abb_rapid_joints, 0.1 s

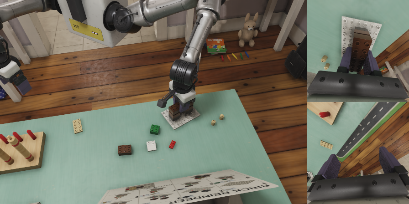R joints 104 -2 -83 65 -80 102 -111, 542 94 195, 0 0 -100, 0 -100 0, 94. L joints 34 124 -55 115 111 -65 -32, 248 610 67, 0 0 -100, -46 -89 0, 30. Torso joints 83. Base. Camera 775 846 805, -51 -36 -78, -52 85 -5
T_ROB_R: MoveAbsJ [104.1,-1.8,-82.9,65.5,-79.6,101.8,-110.8], vmax, fine, tool0;
T_ROB_R: g_MoveTo 94.0;
T_ROB_L: MoveAbsJ [33.7,123.8,-54.9,114.8,110.5,-65.4,-31.8], vmax, fine, tool0;
T_ROB_L: g_MoveTo 30.4;
Set_torso [82.9];
Set_base [0.0,0.0,0.0];

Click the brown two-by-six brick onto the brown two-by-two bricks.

T_ROB_L: MoveAbsJ [33.6,123.6,-55.2,114.9,110.2,-65.1,-31.7], vmax, fine, tool0;
T_ROB_L: g_MoveTo 0.0;
Set_base [0.1,-0.1,0.0];
